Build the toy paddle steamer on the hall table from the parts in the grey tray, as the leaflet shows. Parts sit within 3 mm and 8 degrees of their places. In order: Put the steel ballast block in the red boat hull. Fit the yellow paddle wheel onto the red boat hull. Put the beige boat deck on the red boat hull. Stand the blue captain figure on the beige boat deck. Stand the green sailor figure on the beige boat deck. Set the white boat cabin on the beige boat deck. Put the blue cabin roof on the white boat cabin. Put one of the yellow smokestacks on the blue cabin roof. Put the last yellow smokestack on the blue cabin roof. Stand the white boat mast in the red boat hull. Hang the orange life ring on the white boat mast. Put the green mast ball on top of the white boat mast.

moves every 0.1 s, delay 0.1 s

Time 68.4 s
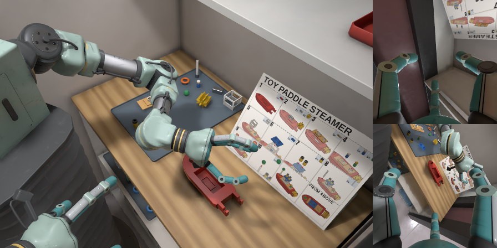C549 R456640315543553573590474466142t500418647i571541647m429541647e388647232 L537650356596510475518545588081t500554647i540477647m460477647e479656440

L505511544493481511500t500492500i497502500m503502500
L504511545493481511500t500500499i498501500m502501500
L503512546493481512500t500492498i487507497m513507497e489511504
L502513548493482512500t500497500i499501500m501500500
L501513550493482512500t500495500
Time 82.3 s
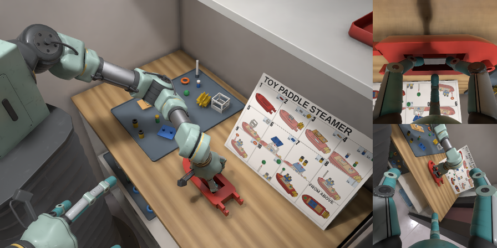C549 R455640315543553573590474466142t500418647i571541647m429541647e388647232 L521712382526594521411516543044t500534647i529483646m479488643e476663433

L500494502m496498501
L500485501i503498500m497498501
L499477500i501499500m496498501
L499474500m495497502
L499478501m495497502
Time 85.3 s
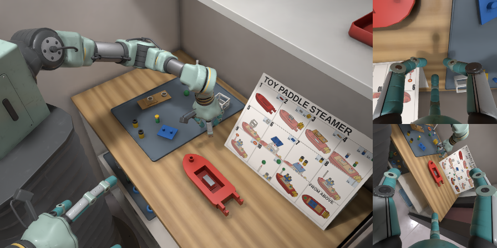C549 R456640315543553573590474466142t500418647i571541647m429541647e388647232 L520701429513599509411508545040t500528646i524486646m476486646e460652468

L496495568497502506500e479478527
L496495567496502506500e482480522
L497495567496502506500e485483517
L497496565496502505500e489487513
L497497558497502504500e493492508
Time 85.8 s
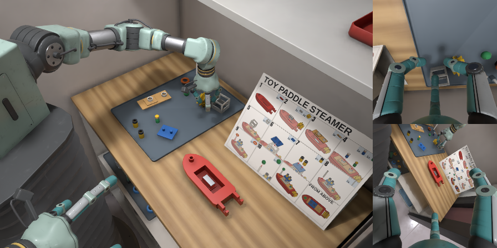C549 R456640315543553573590474466142t500418647i571541647m429541647e388647232 L520700459505600503412503548042t500529646i525486646m475486646e451642480

L497499547498502504500e497497503
L497503531e500501499
L497506516
L498506505
L498504501500500500500
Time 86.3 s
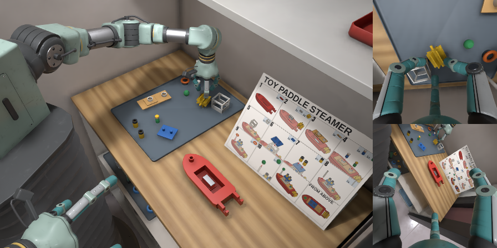C549 R456640315543553573590474466142t500418647i571541647m429541647e388647232 L519701475500600500413500550042t500529646i525486646m475486646e449641482

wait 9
L498498499
hold
hold
hold
L499503499
L499507499
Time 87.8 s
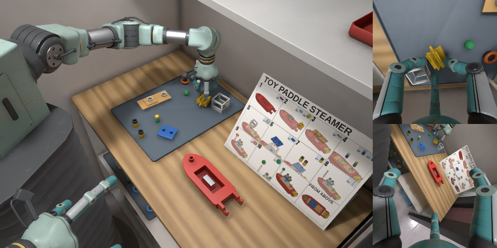C549 R456640315543553573590474466142t500418647i571541647m429541647e388647232 L519702475500600500413500550042t500529646i525486646m475486646e449642482

L498513499
L498515500
L498513500
L498508500t500496500i497502500m503501500
L498503499t500495500i496502500m504502500
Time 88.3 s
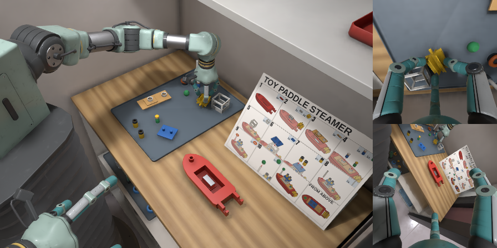C549 R456640315543553573590474466142t500418647i571541647m429541647e388647232 L519708475500600500413500550042t500529646i525486646m475486646e448645480

L498500500
L497499500t500495500i496502500m504502500
Lt500501500i496502500m504502500
Li501500500m504502500
Lt500501500i501500500m504503500
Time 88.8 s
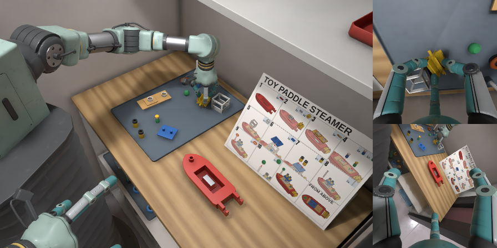C549 R456640315543553573590474466142t500418647i571541647m429541647e388647232 L519709475500600500413500550033t500525647i520488647m479488647e448646480

Lt500499500i499501500m501501500
Lt500495498i494503498m504503498
Lt500493498i492505497m506504497
hold
hold
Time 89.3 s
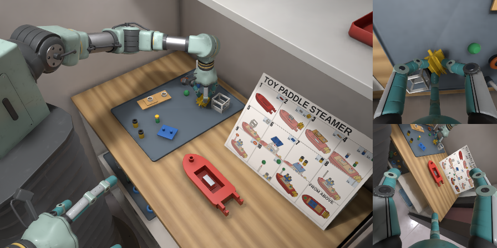C549 R456640315543553573590474466142t500418647i571541647m429541647e388647232 L519709475500600500413500550025t500523646i517490645m483490646e448646480

L499497500t500495499i496503499m504503499
L499495500m504503498
L499491500
L498486500t500495498i496503499m505504498
L498483500
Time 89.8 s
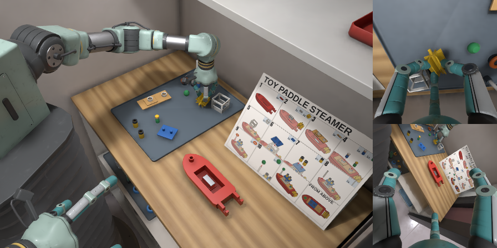C549 R456640315543553573590474466142t500418647i571541647m429541647e388647232 L519708475500600500413500550022t500522646i514491645m484490645e448645480

L498486499
hold
L498496499
hold
hold
L499493500
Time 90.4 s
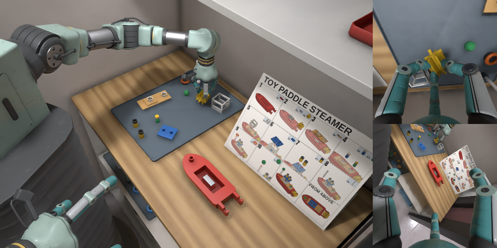C549 R456640315543553573590474466142t500418647i571541647m429541647e388647232 L519704475500600500413500550021t500522646i514491645m485490645e448642482

L499486499e502495501
L499474498e503488504
L499467493
L501469482500502500500
L503477467500503500500
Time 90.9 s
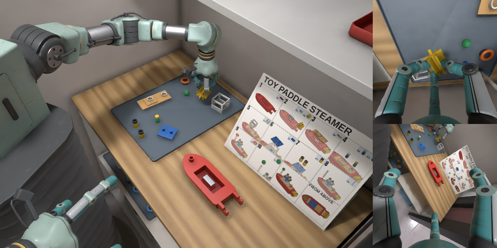C549 R456640315543553573590474466142t500418647i571541647m429541647e388647232 L519696474501600500413501550021t500522646i514491645m485490645e448638484

L505488452500505500500
L507495442500505500500e523507484
L508499436500506500500e527516477
L509500434500506500500e528522472
L509500434500507500500e530522468
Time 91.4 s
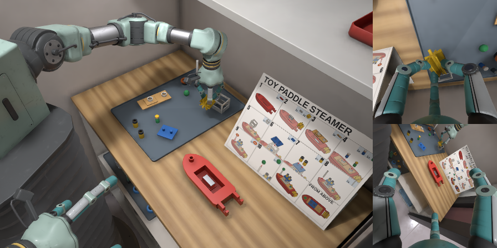C549 R456640315543553573590474466142t500418647i571541647m429541647e388647232 L522693449500600501418500557021t500522646i514491645m485490645e458638478

L509500434499507500500e530522465
L509500434499506500500e531521461
L509500434499506500500e530520458
L509501434499506500500
L509501434500506499500
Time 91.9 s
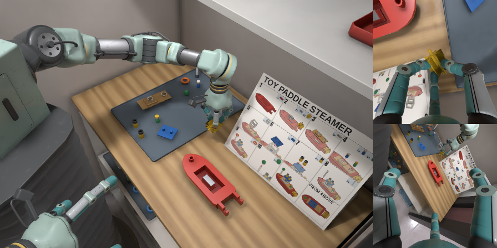C549 R456640315543553573590474466142t500418647i571541647m429541647e388647232 L526694423500600500423500563021t500522646i514491645m485490645e468645465

L509501434500506499500
L508501434500507499500e527513448
L508500435500507500500e525512445
L509501435500506500500
L509500434500506500500
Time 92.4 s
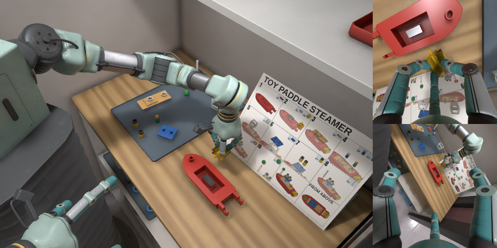C549 R456640315543553573590474466142t500418647i571541647m429541647e388647232 L530695394500600500429500571021t500522646i514491645m485490645e480651445

L509501434499506499500
L508500434499506499500
L508501437499506499500e512502436
L507502444500505500500e508501439
L506504455500505500500e504501448
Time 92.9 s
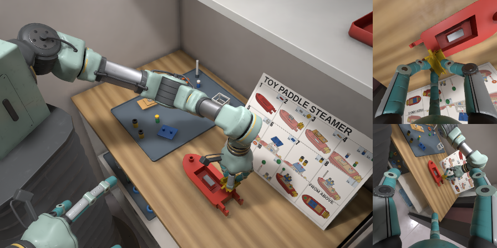C549 R456640315543553573590474466142t500418647i571541647m429541647e388647232 L534696366500600500436500577021t500522646i514491645m486490645e487652419

L503505471e501501464
L501507485
L499506496
hold
L498502501
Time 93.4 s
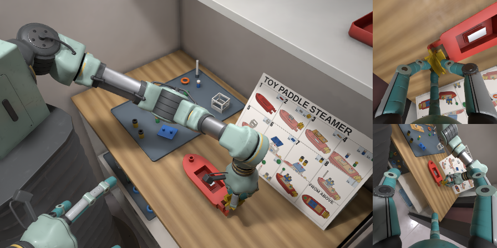C549 R455640315543553573590474466142t500418647i571541647m429541647e388647232 L536699355500600500439500579021t500522646i514491645m486490645e487653405

L499500501
hold
hold
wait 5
L499498502
hold
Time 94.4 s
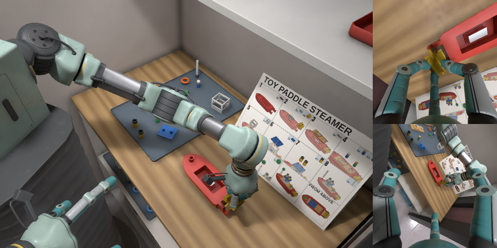C549 R456640315543553573590474466142t500418647i571541647m429541647e388647232 L536700355500600500439500579021t500522646i514491645m486490645e487654405

hold
hold
L498501501
L497505501
L497512501
L497518501
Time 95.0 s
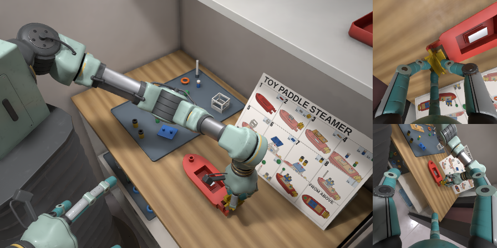C549 R456640315543553573590474466142t500418647i571541647m429541647e388647232 L536701356500600500439500579021t500522646i514491645m486490645e487654406

L498520502
L499521503
L500518504i497506497m499503500
L500517505i498505497m499504500
L499514507
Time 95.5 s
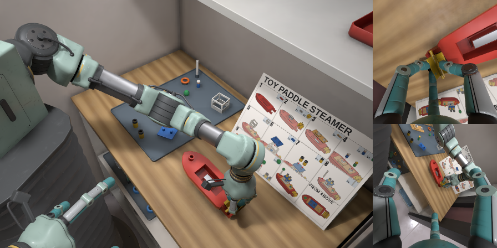C549 R455640314543553573590474466142t500418647i571541647m429541647e388647232 L535706354501600499439501579018t500517644i513488646m491488643e485656404

hold
hold
L497510508
hold
hold
hold
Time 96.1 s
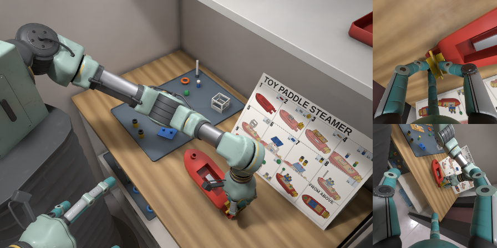C549 R455640315543553573590474466142t500418647i571541647m429541647e388647232 L536706354501600498439502579018t500516643i514487645m491487642e485657404

L498509508
L498507508
L498505508
L498501508
L498498508
L498495507
L499494506501500501500
L499493505
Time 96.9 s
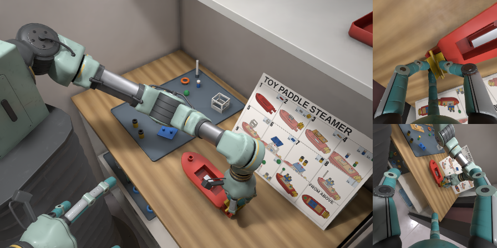C549 R455640315543553573590474466142t500418647i571541647m429541647e388647232 L535705356501600500439501579018t500519645i513489644m490489643e485656405

L499488502
L499484501
L498485501
L498489500
L498494500
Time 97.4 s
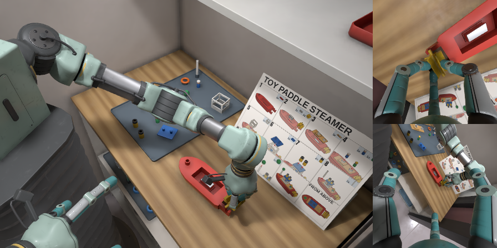C549 R456640315543553573590474466142t500418647i571541647m429541647e388647232 L536701356500600500439500579018t500521646i513490644m490491643e487654406

L499496500
hold
hold
hold
hold
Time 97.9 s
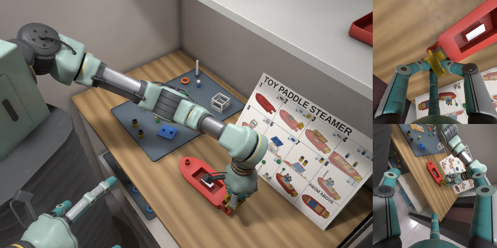C549 R456640315543553573590474466142t500418647i571541647m429541647e388647232 L535699356500600500439500579018t500521646i513490644m490491643e487654406

hold
L500499502498499502500
L500500502496497504500
L502500503494494507500
L502500504492493509500
L502500505493493508500
L501500504494494506500
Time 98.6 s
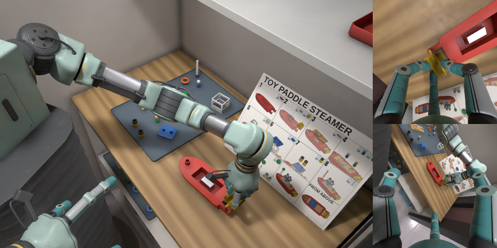C549 R456640315543553573590474466142t500418647i571541647m429541647e388647232 L536700357491599492434500575018t500521646i513490644m490491643e488652406

L500499502496496504500
L499498501498498502500
hold
hold
hold
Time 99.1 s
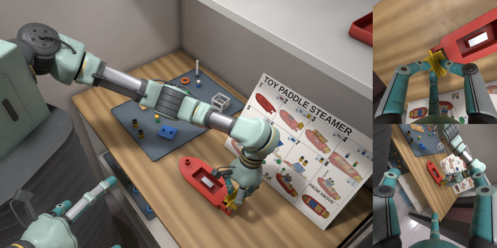C549 R456640315543553573590474466142t500418647i571541647m429541647e388647232 L537700357487598487430500572018t500521646i513490644m490491643e488652407

L499499501i499504499m500502500
L499500501
L498502501
L498503501
L498503500
L498502500
hold
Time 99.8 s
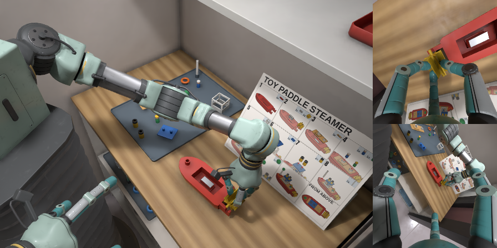C549 R456640315543553573590474466142t500418647i571541647m429541647e388647232 L537702357487598488431500572018t500521646i513490644m490491643e488653406

hold
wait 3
L499500501
L499502501
L499505501
L498506501
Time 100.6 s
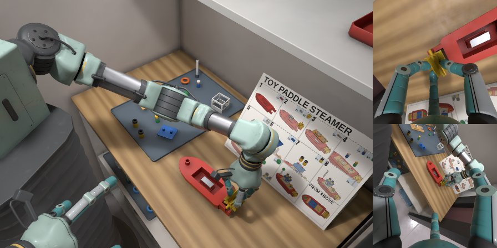C549 R456640315543553573590474466142t500418647i571541647m429541647e388647232 L537703357487598488431500572018t500521646i513490644m490491643e487653406

L498508501
L498509501
L499509501
L499508500
L499506500
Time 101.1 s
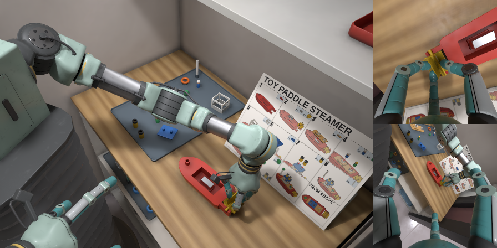C549 R456640315543553573590474466142t500418647i571541647m429541647e388647232 L536707357487598488431500572018t500521646i513490644m490491643e486655405

L498504501
hold
hold
L499498501
hold
hold
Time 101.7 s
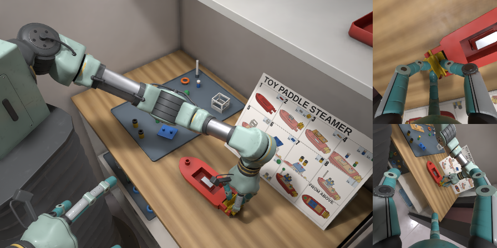C549 R456640315543553573590474466142t500418647i571541647m429541647e388647232 L537709357487598488431500572018t500521646i513490644m490491643e486655405

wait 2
L498498500t500498499i499502500m500501500
L497498499t500499500i499500500m501500500
L496498499t500502500i501499500m499499500
L496498499t500503500i502499500m498499500
L496496499
L497492500i502500500m498499500
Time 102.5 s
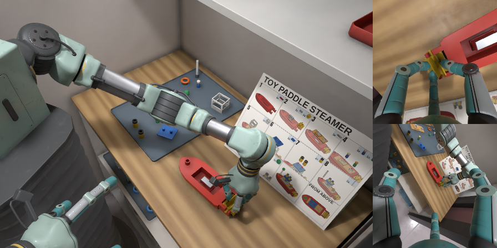C549 R456640315543553573590474466142t500418647i571541647m429541647e388647232 L536709357487598488431500572020t500522646i513488645m489490643e486655405

L498484500e502497497
L499476501t500499500m499500500
L499475501
L498478501
L498486501
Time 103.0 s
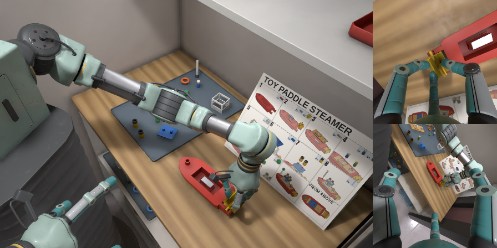C549 R456640315543553573590474466142t500418647i571541647m429541647e388647232 L536703356487598487431500572024t500524646i515488645m487489644e487654406

hold
Lt500499500
hold
hold
B500499503
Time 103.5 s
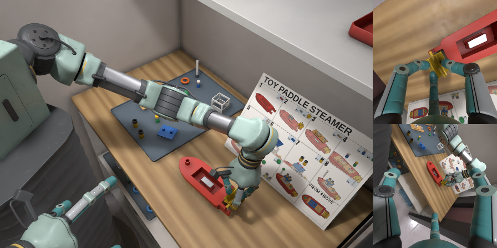C549 R456640315543553573590474466142t500418647i571541647m429541647e388647232 L536700357487598488430500572024t500523646i515488645m487489644e488653407

Lt500498500m501501500 B501496513
Lt500498499 B502491528
B503485543
B504481555
B505478564
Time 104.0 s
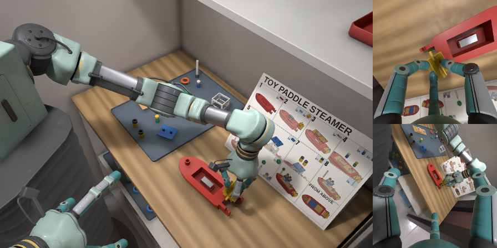C549 R458640318537553576593474472142t500418647i571541647m429541647e396647229 L535700365488598487426500567023t500523646i515488645m487489644e484653411

B506476572
Lm500501499 B507475577
B507475578
B506475575
B506477569
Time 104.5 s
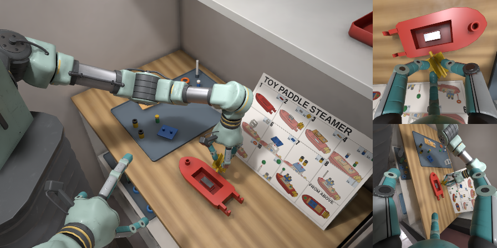C549 R465640327517553583597474497142t500418647i571541647m429541647e428647226 L528700392492598484411500546023t500523646i515488645m487489644e466653424

B505480561
B504484550
B502488537
Lm501501500 B502492522
hold
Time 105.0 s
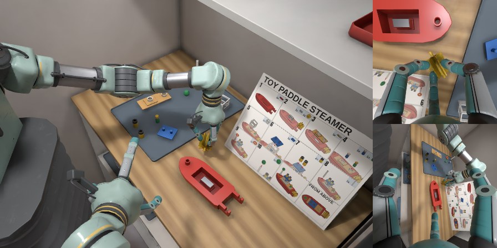C549 R469640336499553585595474517142t500418647i571541647m429541647e454647230 L517700413495598483403500526023t500523646i515488645m487489643e449653432

hold
hold
hold
Lt500499500
hold
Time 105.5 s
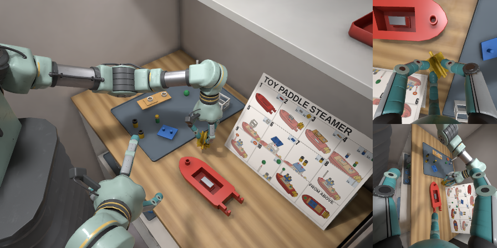C549 R469640337499553585595474518142t500418647i571541647m429541647e455647230 L516700414495598483403500526023t500523646i515488645m487489644e449653432

L499498499
hold
hold
Lt500499499m500502499
hold
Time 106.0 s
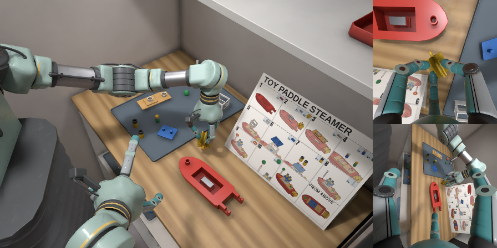C549 R469640337499553585595474518142t500418647i571541647m429541647e455647230 L516700413495598483403500526023t500523646i515488645m487489644e449653431

hold
Lm500501500
hold
L497498501500499500500t500506500i507497501m491496502
L494499505500497500500t500517500i517492501m479490502
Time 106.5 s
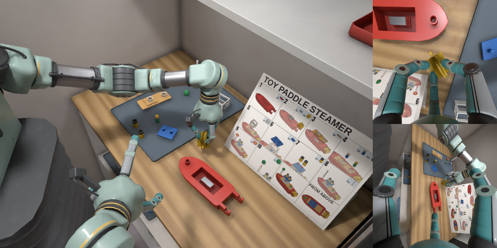C549 R469640337499553585595474518142t500418647i571541647m429541647e455647230 L516700413495598483403500526024t500523646i515488645m487490644e449653431

L489499511501493500500t500527500i524488502m469485502
L482501521502488501500t500527500i526487501m472485501
L476501528502483501500t500517501m482490501
L472501534503480501500i511495500
L470501536503478501500m497499500
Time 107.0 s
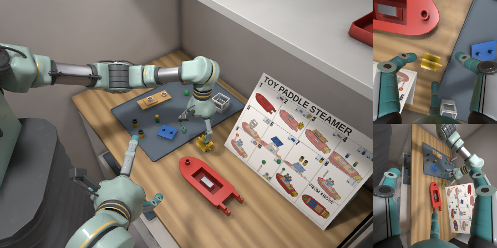C549 R469640336499553585595474518142t500418647i571541647m429541647e455647230 L511701421497599484401499510090t500554646i544474647m454473646e444654438

L470501536503478501500m499500500
L470502536502478502500e471502526
L470502536502478502500e471502523
L470502536503477502500
L470502536503477501500
